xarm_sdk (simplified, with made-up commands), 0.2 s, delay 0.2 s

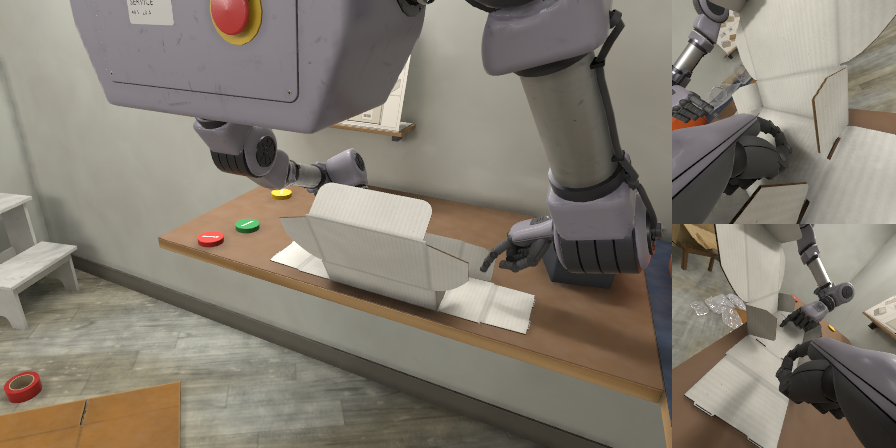R 477 -251 881, 0 7 -100, -1 100 7, 0, tips 33 78 94, 27 111 121, 5 40 64, -11 37 58, -27 36 54. L 463 65 829, -1 -2 -100, 48 88 -2, 0, tips 33 -78 95, 26 -110 121, 5 -40 64, -11 -38 59, -27 -36 54. Base. Camera -383 -290 1350, 81 42 -42, 46 -89 2
right.set_servo_cartesian([477.2, -250.6, 881.1, 175.7, -0.1, -179.7])
right.set_gripper_position(0)
right.move_thumb(33.0, 77.7, 94.5)
right.move_index(26.5, 110.6, 121.1)
right.move_middle(5.0, 40.4, 64.1)
right.move_ring(-11.2, 37.2, 58.3)
right.move_little(-26.8, 36.2, 54.3)
left.set_servo_cartesian([462.8, 65.2, 828.9, -178.7, -0.2, 151.6])
left.set_gripper_position(0)
left.move_thumb(33.0, -77.9, 94.6)
left.move_index(26.5, -110.4, 121.3)
left.move_middle(5.0, -40.2, 63.8)
left.move_ring(-11.2, -37.5, 58.8)
left.move_little(-26.9, -36.2, 54.4)
base.move(0.0, 0.0, 0.0)

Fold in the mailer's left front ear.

right.set_servo_cartesian([528.7, -279.0, 874.3, 179.0, 0.2, -196.8])
right.move_thumb(32.8, 78.3, 94.1)
right.move_index(26.7, 110.4, 120.3)
right.move_ring(-11.0, 37.2, 58.8)
right.move_little(-26.6, 36.3, 54.2)
left.set_servo_cartesian([462.7, 66.4, 821.9, -180.9, 0.0, 152.0])
left.move_thumb(33.4, -78.0, 94.1)
left.move_index(25.5, -97.9, 125.0)
left.move_middle(5.0, -40.6, 64.2)
left.move_ring(-11.0, -37.6, 58.7)
left.move_little(-26.6, -36.3, 54.3)
